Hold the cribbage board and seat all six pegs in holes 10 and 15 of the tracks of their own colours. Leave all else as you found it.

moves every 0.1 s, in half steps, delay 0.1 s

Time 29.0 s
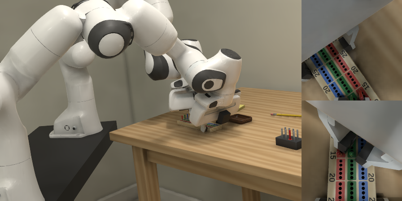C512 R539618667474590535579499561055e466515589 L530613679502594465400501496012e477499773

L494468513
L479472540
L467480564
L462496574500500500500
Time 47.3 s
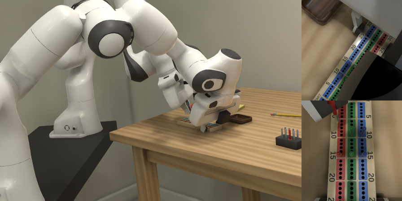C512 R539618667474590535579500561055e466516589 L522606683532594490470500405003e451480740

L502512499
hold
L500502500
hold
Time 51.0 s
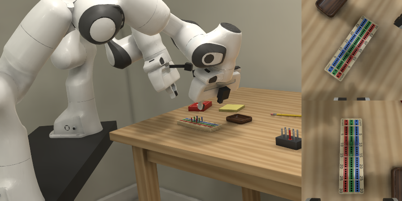C512 R540597666474590534579500561076e461506587 L512591686532594490470500405012e431471747

hold
hold
hold
hold
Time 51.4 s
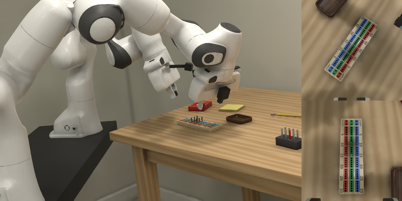C512 R540597666474590534579500561076e461506587 L512591686532594490470500405012e431471747

hold
hold
hold
hold
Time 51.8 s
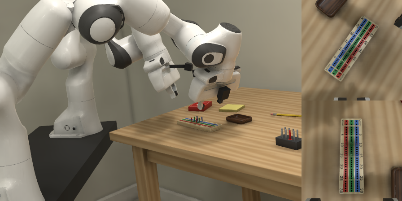C512 R540597666474590534579500561076e461506587 L512591686532594490470500405012e431471747

done
